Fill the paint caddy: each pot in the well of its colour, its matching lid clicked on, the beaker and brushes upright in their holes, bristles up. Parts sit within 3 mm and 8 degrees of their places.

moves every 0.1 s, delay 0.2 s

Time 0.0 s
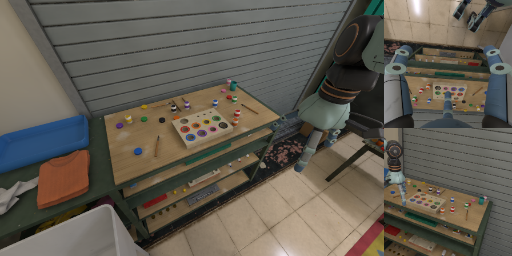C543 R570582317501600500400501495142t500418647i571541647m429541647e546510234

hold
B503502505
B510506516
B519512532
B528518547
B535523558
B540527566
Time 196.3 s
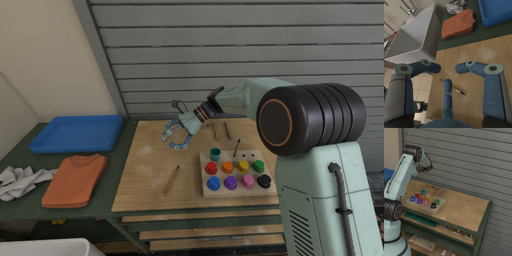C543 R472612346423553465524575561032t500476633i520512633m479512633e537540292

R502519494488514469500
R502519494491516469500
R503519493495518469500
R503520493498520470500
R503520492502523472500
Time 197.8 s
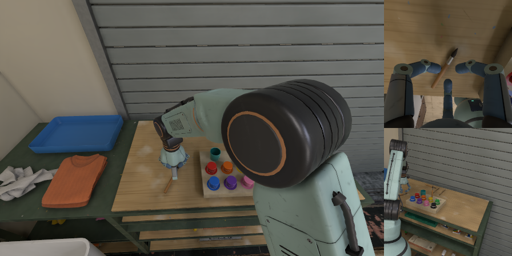C543 R478646337500600500592500461032t500476633i520512633m479512633e521533280

hold
R502506499500499500500
R503512499501498501500t500505500i496497500m504498500
R503515499
R501515499500499500500t500505500i496497500m504498500
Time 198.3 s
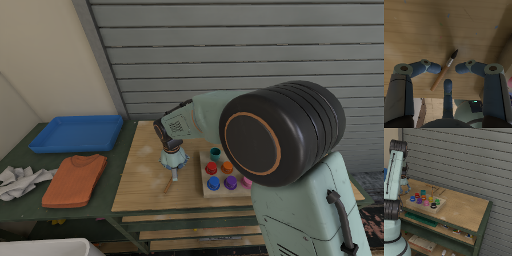C543 R479648337501600500592499461032t500476633i520512633m479512633e521534280

R500509500t500504500i495497500m504497500
Rt500503500i495497500m504497500
R500500500t500504500i495497500m504498500
Rt500499500i495497500m505498500
Ri500500499m505497500
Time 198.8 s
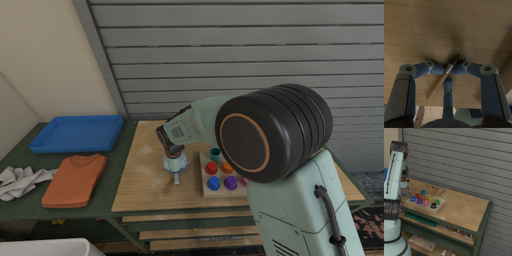C543 R479654336500600501593500463018t500483633i514508633m485509633e520536282

Ri501500499
Rm505496499
Rm505496499
R500499500t500503498i498499499m502498498
R501492501t500505497i495497497m503498497
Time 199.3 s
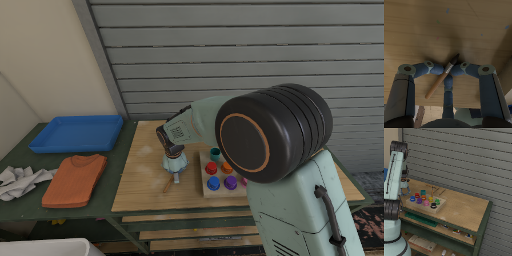C543 R479653336500600501593500463014t500482633i513507632m490507633e520536282

R503483501498498501500m502498497
R511469504492492502500t500505498m502497498
R519459507485485504500i499498499
R527457509481480511500i499498500
R532457511480477518500m501496498
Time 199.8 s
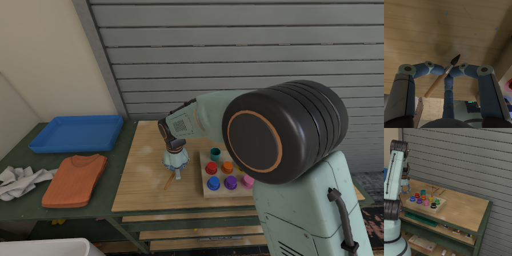C543 R482646337499600496595500468009t500483632i509506631m493506632e523534281

R535458511484477524500
R534460510488479528500
R533462509494481532500
R531465509499484534500
R530468508505488535500
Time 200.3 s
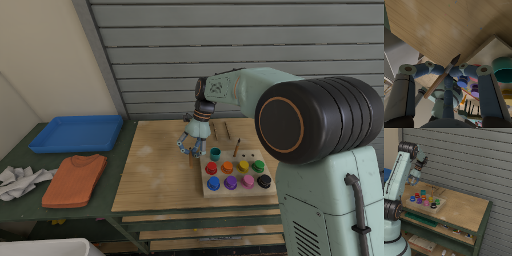C543 R498622341474589462595530505009t500483633i509506631m493506632e535535287

R530472508510491535500
R532478507514493534500
R534485507518495533500
R535494508522498530500i500497499
R536500508525500527500
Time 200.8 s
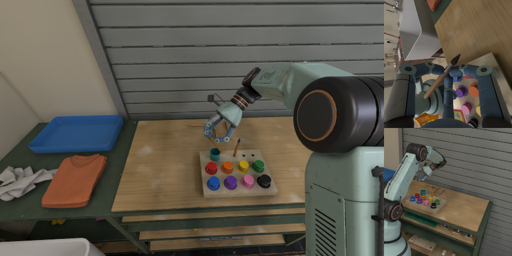C543 R513605345433564462555577532009t500483633i509506631m493506632e550535288

R535502507527502525500t500504497m500495499
R534502507529504523500
R533502507532506519500
R532502507534508516500
R530501506534510513500
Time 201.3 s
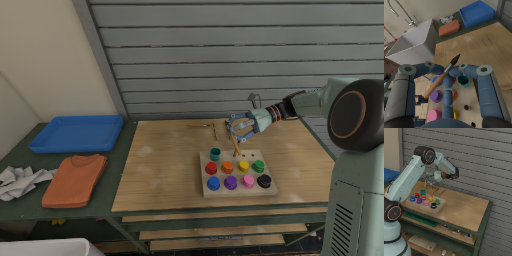C543 R532603350407535487516570569009t500483633i509506631m492505632e564537288

R529502506534511510500
R528507506533512508500
R526515505531512506500
R518529504523509504500
R511540502515506502500i501497500m501497499
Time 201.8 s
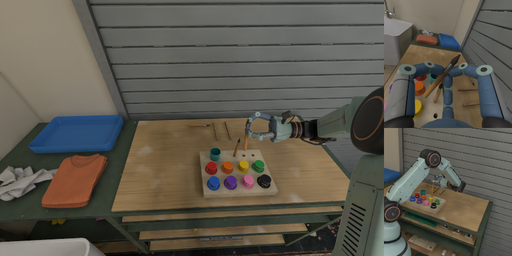C543 R548604354402510520521519596009t500483633i509506631m492505632e575540288

R505536502507503501500
R501524500502501500500
R499512499
hold
hold
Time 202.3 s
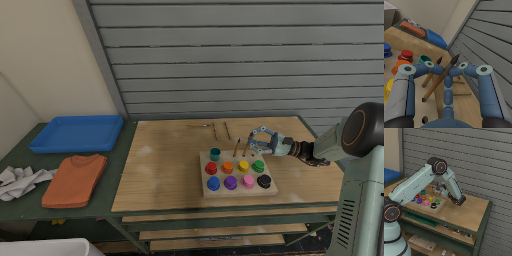C543 R554620356405499531531496595009t500483633i510505632m493505632e582551294

hold
R500501501500500499500
R500503501501500499500
R500505500
R500505500
R500506500
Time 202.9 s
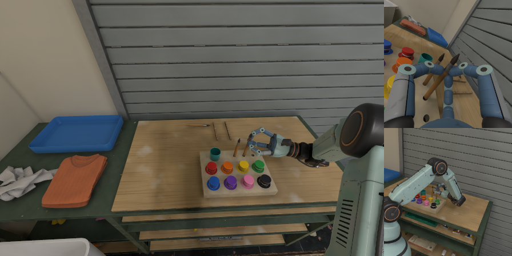C543 R554621356405500531531495595009t500483633i510505632m493505632e582552295

R500506500
R500504500
hold
hold
R500505500
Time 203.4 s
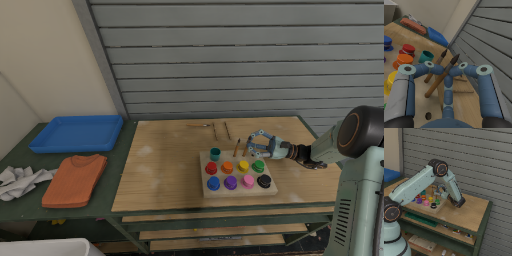C543 R554624356405500531531495595009t500483633i510505632m493505632e583554296

R500509500
R500509500
R500506500t500504498i500498500
Rt500501500i500499500m500499500
Rt500499500i501501500m499501500
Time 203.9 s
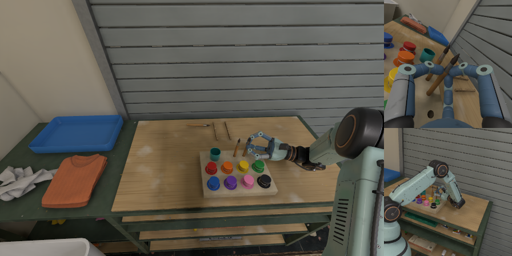C543 R554627356405500531531495595009t500483633i510505632m493505632e583556297

Rt500497500i503502500m497502500
Rt500495499i505503500m495502500
Rt500493499i509505500m488506500
Rt500497500i507504501m490504501
Rt500501500m493503500
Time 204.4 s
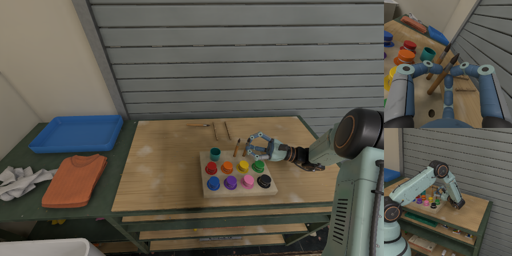C543 R554628356405500531531495595015t500479633i512507632m490507632e583556297

R501500500
R508500498
R516500495
R524500494503497497500
R526501497506493494500t500503500i497498500m503498500
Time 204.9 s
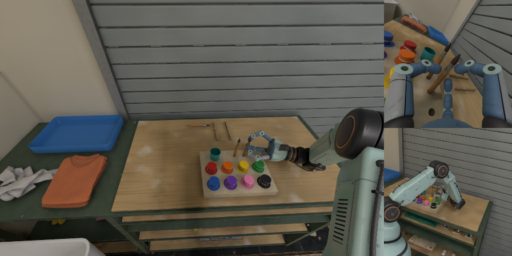C543 R554628356405500531530495595028t500478633i519511633m481511632e584556297

R514503506512488489500t500502499i497498499m502499499
R498504515517482485500t500503500i498498500m503498500
R485504522520479482500t500501499i498499499m502499499
R479504525522478481500t500501501i500500501m501499501
R477503525523477482500t500501499i497499499m502499499
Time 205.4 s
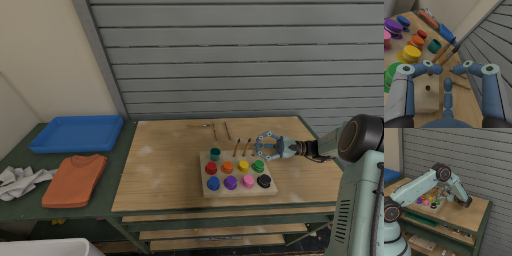C543 R564629356402509518516479597023t500480632i517510632m483510632e587561298

R477503525524475484500t500499501i500500501m499500501
R478504524524475485500t500500501m500500501
R477504524524475485500t500500501
R477504524524475486500i501500500
R477504522524475488500
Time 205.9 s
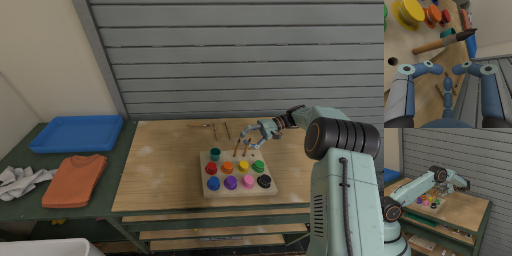C543 R552632369412544482457442569021t500481633i515509633m484509632e577569307

R477504520524474489500
R477503517524473489500
R477504514523472488500
R477504513523472489500
R478504514523472489500
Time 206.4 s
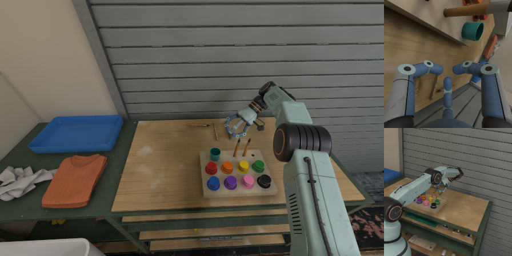C543 R540635380438573471422438509021t500481633i516509633m484509633e563579313

R479504515522471489500
R479504518521471489500
R479504521521471489500
R479504524521470489500
R479505525521470488500
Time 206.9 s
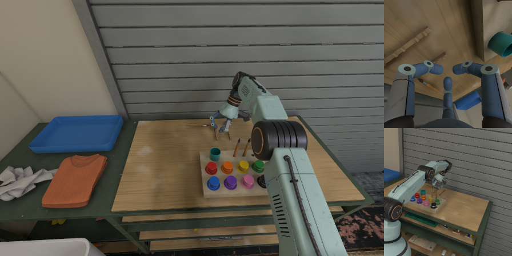C543 R529638389470593481425464444021t500481633i516509633m484509633e548576314

R478506528521470488500
R478505528520471488500
R480506526518473488500
R482507522516477489500
R488511514511485493500
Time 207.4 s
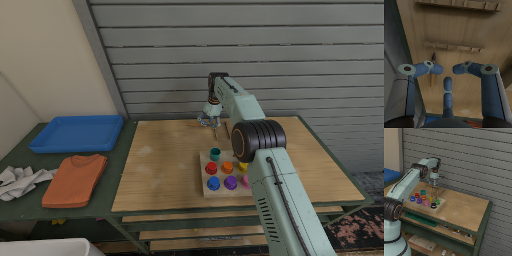C543 R518641404495599509467507406021t500481633i516509633m484509633e535575312

R494514507506492497500
R499510503
hold
hold
hold
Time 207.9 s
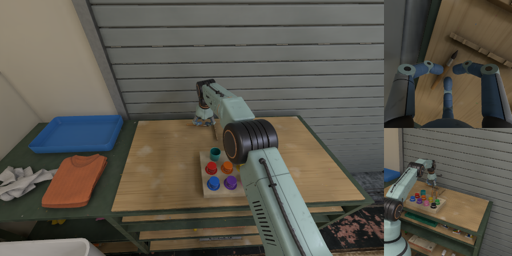C543 R513646411502597525494525403021t500481633i516509633m484509633e530574311

R502507501
R504514502t500505500i495498500m505497500
R503517501
R501515500t500505500i495498500m505497500
R500509500t500505500i495497500m505497500
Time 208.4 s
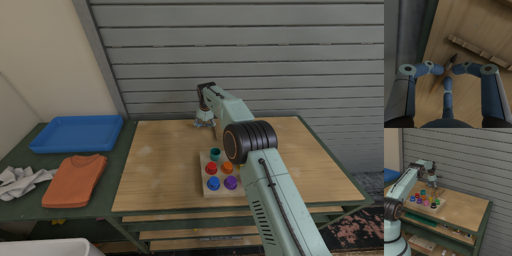C543 R514650411502597525493525403017t500484633i514508633m486508633e531575312

Rt500499500i496497500m505497500
Ri496497500m505496499
Ri495497500m505495499
Rm504496499
Rt500503498i498499498m501497498
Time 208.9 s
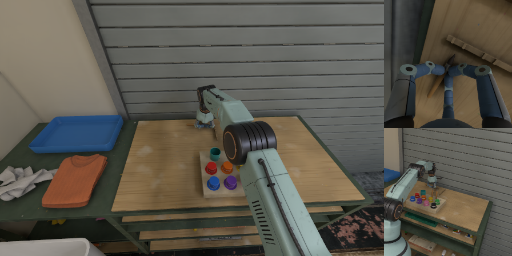C543 R514652412502597526493526404008t500483633i508505633m493506633e531576312

Rt500505496i496498495m504496495
Rt500505497
hold
R500500496499501500500i496497497
R500500492497502500500t500503498i498498498m502497497
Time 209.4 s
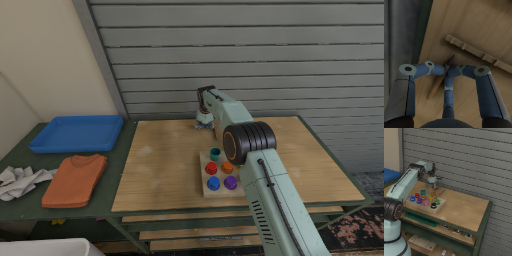C543 R514653412502597525493525404006t500483633i507505632m494506633e531576312

R500499487494503501500
R499499484492504501500
R499499483491505501500m502497498
R499499482491505501500
R500499483491505501500
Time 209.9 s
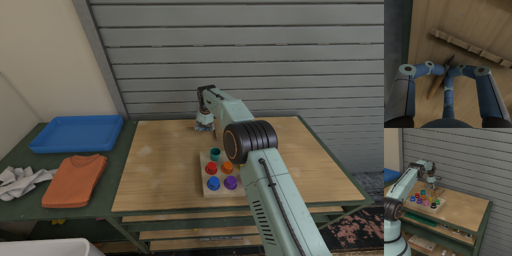C543 R513653405502599516488516402007t500483633i507505632m494506632e531575312

R500499483491505502500
R500500486493504501500
R500499490495502501500t500503499i498499499m502498498
R499499495497501501500t500501500i499500500m501499500
R500500499499501500500t500499500i501501500m499501500
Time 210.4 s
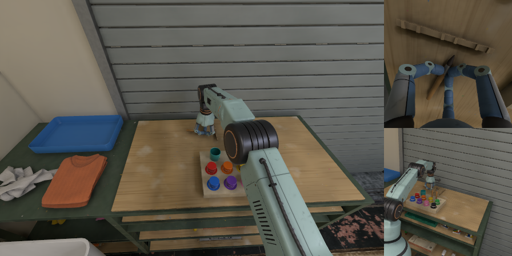C543 R513652396500600502480502402007t500483633i507505632m494506632e531574311

Rt500496500i503502500m497502500
Rt500494500i505502500m495503500
Rt500494500i510505500m490505500
Rt500499500m491504500
Rm493502500
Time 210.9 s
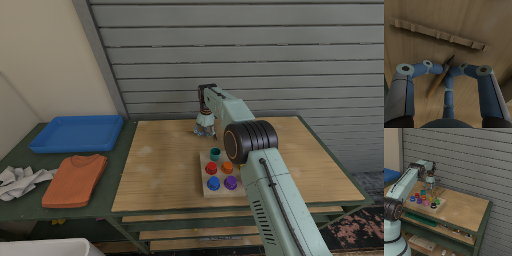C543 R513652395500600500478500402013t500480633i510506632m491507632e531575312

hold
hold
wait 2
R498502501500498500500t500506500i496497500m504497500
R496505502500497500500
R497504502500498500500i496497500m504497500
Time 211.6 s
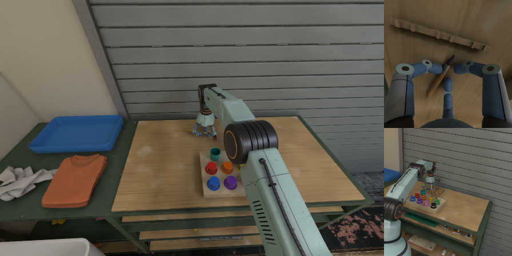C543 R513652395500600500478500402026t500479633i518511633m482511633e531575312

R499501501t500504500i495498500m504498500
Rt500499500i499500500m504497500
Rm505497500
Rt500499499m505496499
Rt500503498i498498498m501499498
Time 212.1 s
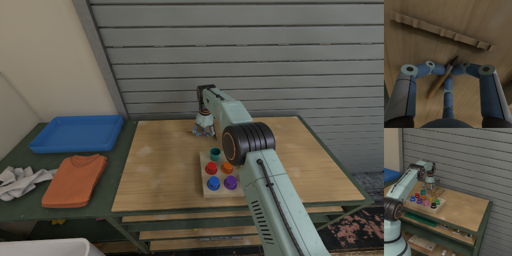C543 R512653396500600500481500402015t500484634i513508633m487508633e530577312

Rt500506497i495496497m502498497
hold
Rm502497498
Rt500504498i498498499
hold
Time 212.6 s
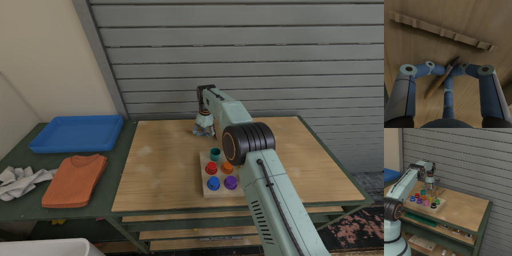C543 R512653396500600500481500402012t500484633i511507632m490507632e531577312

hold
R500499500
R500492499
R502483498498503501500i500497499m501496498
R508475492494511503500
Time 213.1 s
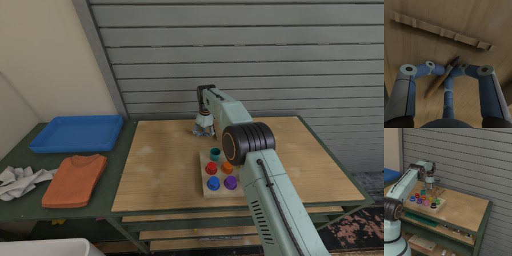C543 R512653396500600500481500402011t500484633i510507631m490507632e531577312

R514471485489520506500
R518472479485526509500
R520476477482530510500m500497499
R520478478480531510500
R519479480479531509500
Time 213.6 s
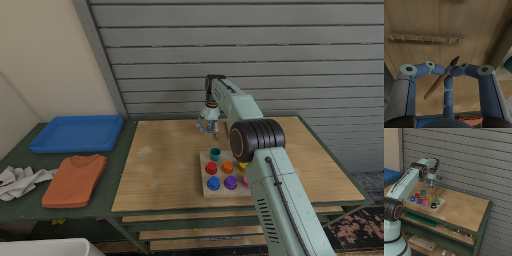C543 R517641390490599487457484411011t500484633i510507631m490507631e536573312

R519480483479531509500
R519479486479532509500
R520479489479531510500
R520480492478530510500
R520480495478530510500
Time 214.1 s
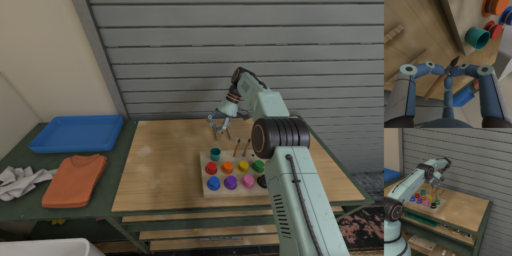C543 R526629379459585468423449461011t500484633i510507631m490507631e550572313

R521480497478529510500
R521479495478528511500
R522480492477528512500t500505497i501496500m500497500
R522481488477528512500
R522483485477527513500
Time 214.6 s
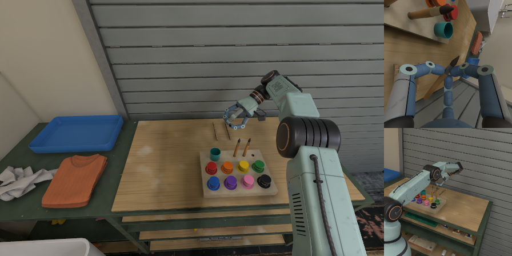C543 R537617376426561470432432529011t500484633i510507631m490507631e565570310

R522486482477527514500
R523491481478526515500
R526496479478526515500
R527500478478525516500
R526503478479524518500
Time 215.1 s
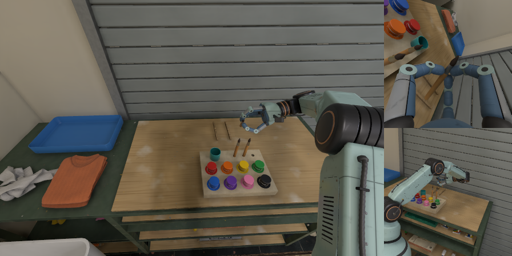C543 R548607368405530495479446581011t500484633i511506632m490507632e575554299

R525508478480522519500
R521519482484518516500
R515529487488514511500
R508528493493508506500
R503521497
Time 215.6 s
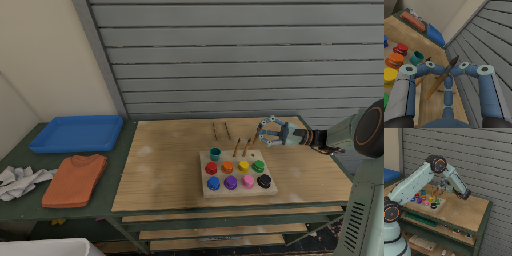C543 R562610358405503532531482593011t500484633i511506632m490507632e583547291

R500512499
R500504500
hold
hold
R500501500498500501500
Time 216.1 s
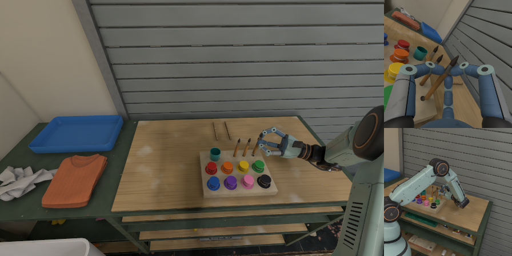C543 R564620356408500538538489592011t500484633i511506632m490507632e586551292

R500501500497500502500
R500501500496500503500
R499501500496500502500
R499502500498500501500
R500502500
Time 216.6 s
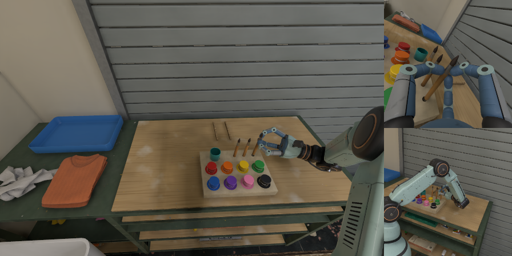C543 R564620356408499538538495592011t500484633i511506632m490507632e587552292

R500503500
R500505500
R500507500
R500506500
R500504500
